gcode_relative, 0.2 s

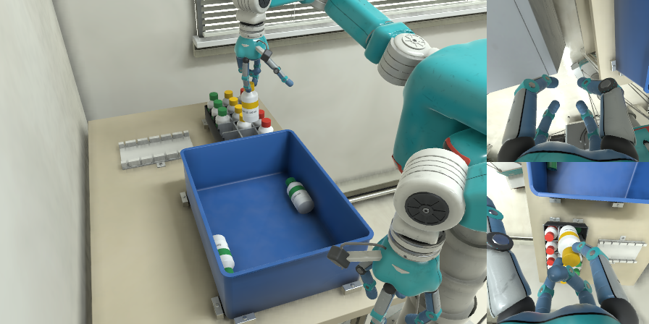R 335 -497 245, 1 0 -100, 59 -81 0, 72, tips 0 -103 101, 18 0 127, 0 -17 79, -18 0 127. L 482 123 201, -1 1 -100, 27 -96 -1, 43, tips 0 28 123, 28 0 123, 0 -28 123, -28 0 123. Base. Camera 818 296 693, -40 -69 -60, -86 50 -1

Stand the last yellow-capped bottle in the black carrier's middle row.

T1 G91 G1 X-8.6 Y-18.4 Z-9.9 A0.2 B0.0 C-2.1 S72.5
T2 G91 G1 X0.0 Y0.0 Z0.0 A0.0 B0.0 C0.0 S42.3
